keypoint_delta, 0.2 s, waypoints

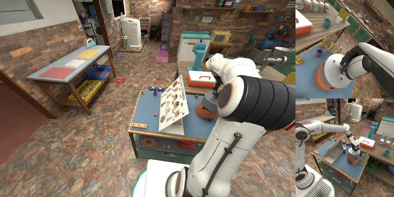R 517 499 534, 3 100 -2, 100 -3 0, 6, tips 21 51 176, 33 81 178, 8 76 178, -14 61 80, -31 59 72. Base. Camera 730, 0 71 71, 100 0 0

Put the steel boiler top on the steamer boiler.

R500499500506499500495500500t500516495i498491497m500494497r500500500l501500500 B500500500
